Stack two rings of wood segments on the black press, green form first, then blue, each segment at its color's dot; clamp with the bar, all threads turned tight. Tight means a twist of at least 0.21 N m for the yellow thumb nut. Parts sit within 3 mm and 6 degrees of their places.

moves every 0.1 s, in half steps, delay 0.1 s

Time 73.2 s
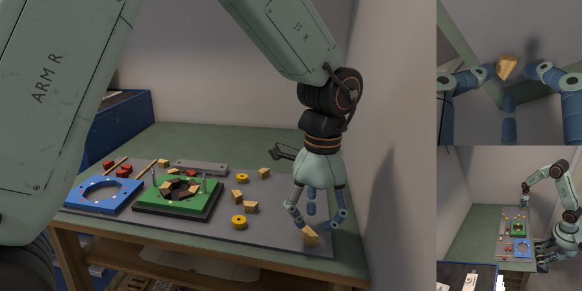C523 R540587361501600500594499533038t500473647i523514647m477513646e479470329

R499530498
R500524500t500505500i496497500m504498500
R500514500
R500506500t500505500i496497500m504498500
Rt500505500i495498500m504498500
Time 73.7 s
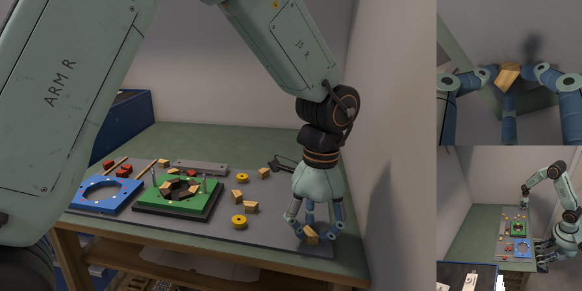C523 R540594360500600500594500534031t500477647i520511647m480512647e482473331

Rt500500499i499500500m504497500
Rt500503499i497498499m502498499
Rt500505498i495496497m504496497
R498494501m503497498
R497464502500498500500t500506498i496496498
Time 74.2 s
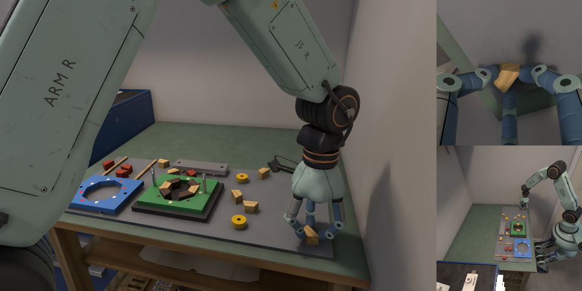C523 R540594360500600500594500534025t500478647i516511646m483511646e482473331

R488432508500496500500m503497499
R465414526500486500500i498497499
R439414548498476501500
R418432564498468501500
R404452572499462503500
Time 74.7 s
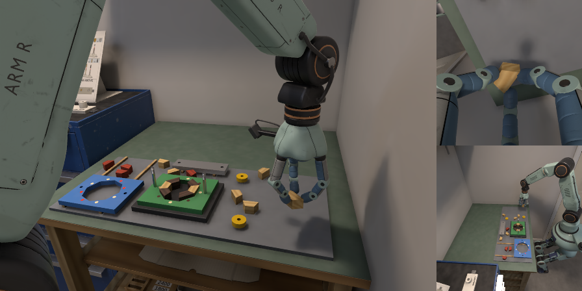C523 R530574368501600500589499546023t500478647i515511645m485511645e471466326

R400470574501458502500
R398482578501458502500
R396492579499458503500
R398500578501456502500
R396510579501458502500
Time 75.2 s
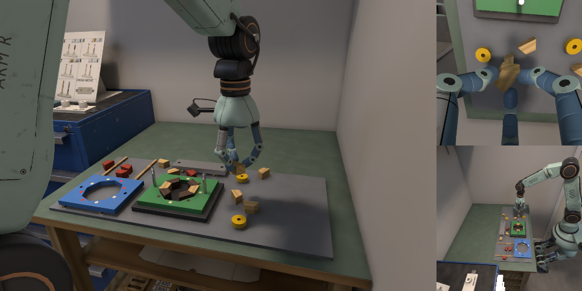C523 R502568389501600499564500577023t500478647i515511645m485511645e459463326

R396518579501460502500
R398532578501460502500
R406544572501462502500
R432556550502474503500
R463560527502486503500
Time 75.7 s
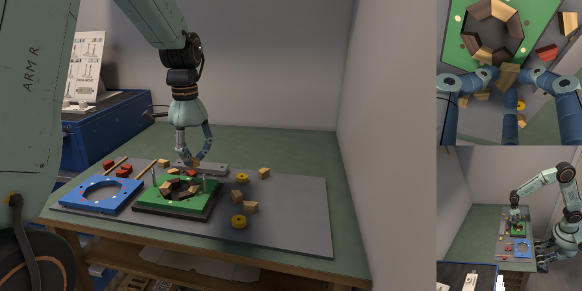C523 R475576409501600500533500594023t500478647i515511645m485510645e455467336

R487540509
hold
R500502500
hold
hold
R499506503497498499500
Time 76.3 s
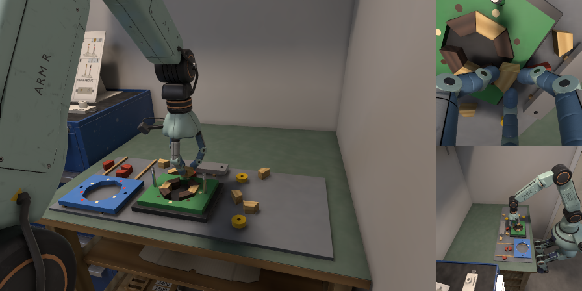C523 R472582411500600500529500596023t500478647i515511645m485510645e455470342

R501510504494498499500
R501514502
R501514497497500499500
R496510491
R496506486
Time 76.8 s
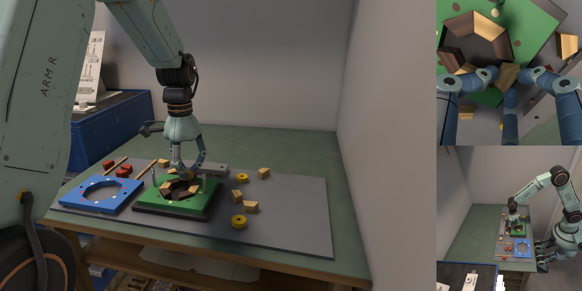C523 R472585411501600497529502596022t500478647i515511645m485510645e456472344

R498508489
R501514497
R499518503
R501518504
R501512502
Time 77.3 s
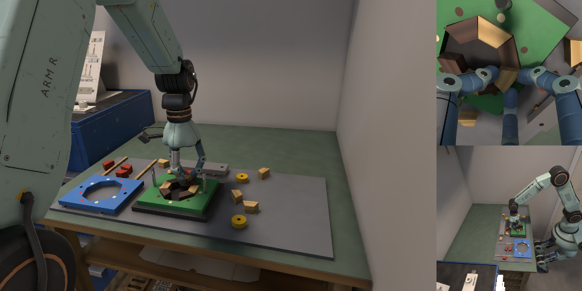C523 R472588410501600497529503596023t500478647i515511645m485510645e456472345

hold
hold
Rt500503499i499498499m501499499
Rt500499500i499500500m500500501
Rt500498500i502501500m498501500
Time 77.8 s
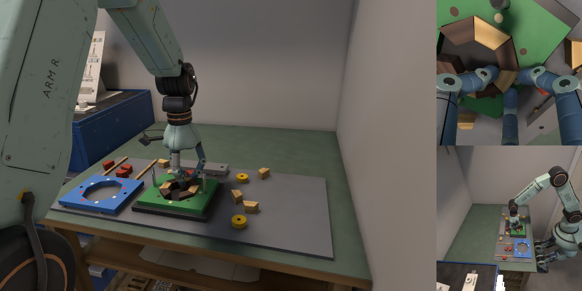C523 R472590410501600497528502596023t500478647i515510645m486511645e456472346

Rt500496500i504502500m496502500
Rt500496499i505503500m495503500
Rt500497500
Rt500499500i504502501m496502501
Ri504502501m496502501
R497488509502496496500
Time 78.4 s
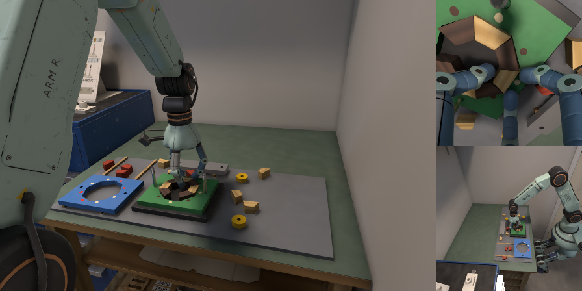C523 R472590410501600497528502596031t500472647i518512644m482512645e456473346

R488466522506490491500i503502502m496502501
R474460544513480479500t500503499i502499501m499498501
R457472572519466463500t500505498i497497499m503496499
R452496580519464461500t500502499i500499500m499499500
R461520564515472468500t500504499i496497499m503498499
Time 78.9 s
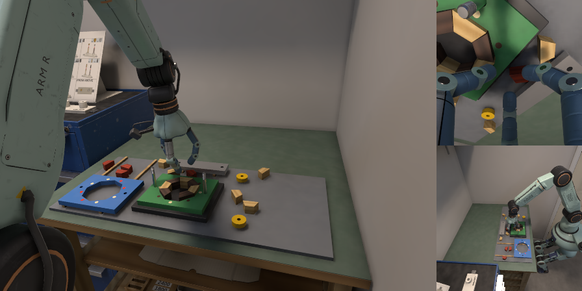C523 R467583420517598508512490599033t500475646i521513646m479512646e450471345

R476524540510484479500t500499501i501500501m500500501
R489514517t500502500i497498499m504498499
R498504504502498499500t500498501i502501501m498501501
Rt500502499i497498499m502499499
Rt500498501i502501501m498501501
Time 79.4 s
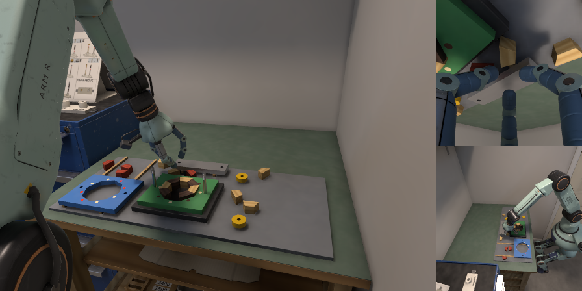C523 R461586430530594518496482598028t500477646i519511645m482511645e446474350

R502508499t500502499i498499499m503498499
R503520498t500503499i497498499m504498499
R503526498
R502526499t500502500
R499520498t500501502i499500502m501499502
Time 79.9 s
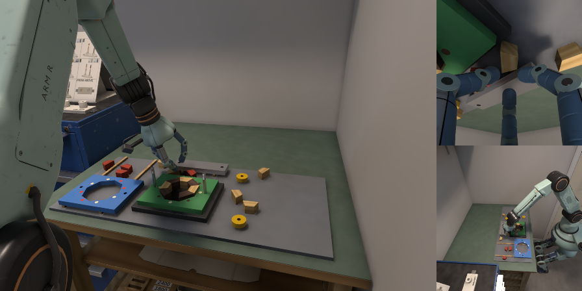C523 R462590430530594518496482598023t500479645i517509645m484509645e446476351

R500512500t500501502
R500504500t500500501i504502501m501499501
Rt500501499i499499499
Rt500504498i495497498m504498498
Rt500505499i493496498m505497498
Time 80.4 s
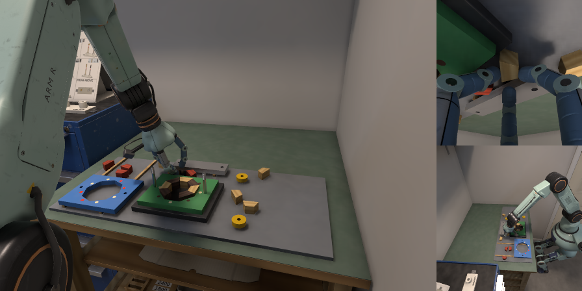C523 R462593429530594518496482598022t500480646i518511646m485508646e446477353

Rt500504499
R500484500i497496499
R500454500t500504498i497495498
R502434489500506500500
R503426469499518503500
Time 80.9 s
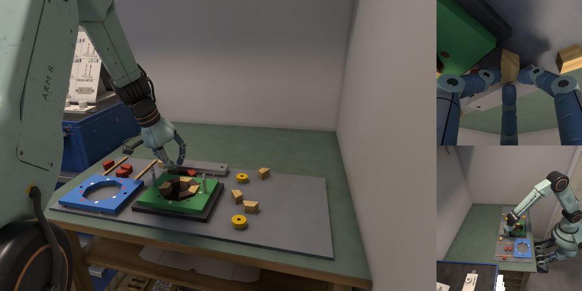C523 R462588430530594518496482598016t500482646i515511646m490506644e446475350

R508434444498532504500
R514456421496546505500
R517476407496556505500
R516492402497560502500i498494498
R516506402497562499500
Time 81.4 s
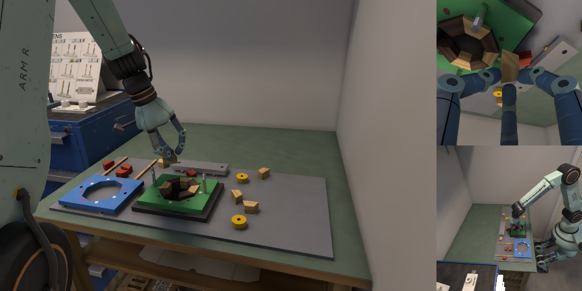C523 R465574412531595507530483594015t500482646i514510646m490505644e447466336

R518520404496562498500
R514532421498550497500
R508542447498534497500
R504536473499518498500
R503518491499508498500
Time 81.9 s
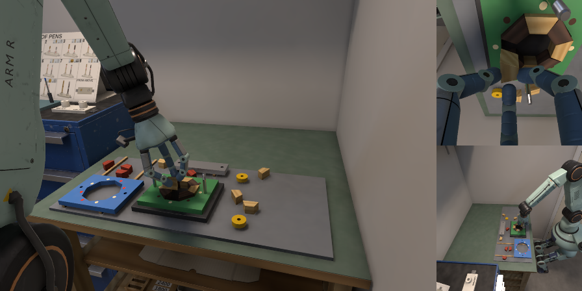C523 R468580390531594491570484570016t500482646i515510646m490505644e448463330

hold
hold
hold
R499504498501494504500
R498508497500488507500
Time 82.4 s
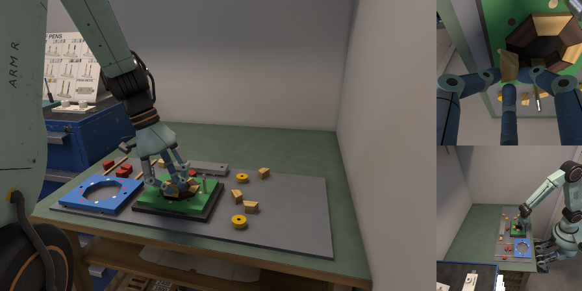C523 R469582388531594490572484568016t500482646i515510646m490505644e448464332

R500512500
R501514504
R502512511
R503506515
R502508511
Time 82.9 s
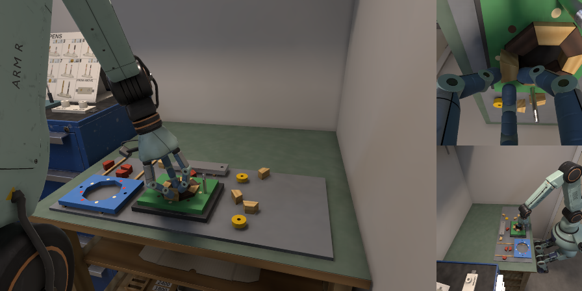C523 R469585390529595491569486571016t500482646i515510646m490505644e449464333

R501514502
R501520497
R499518496
R499512498
R499506498
